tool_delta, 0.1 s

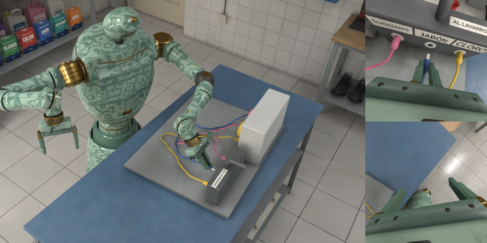R -424 1071 1057, 6 98 -19, -96 1 -28, 110. L 159 1231 1135, 51 80 -31, -50 -1 -86, 14. Base. Camera 2057, 3 65 76, 100 -4 0

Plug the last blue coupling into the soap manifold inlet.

R500500500 L504500506499501501486 B500500500
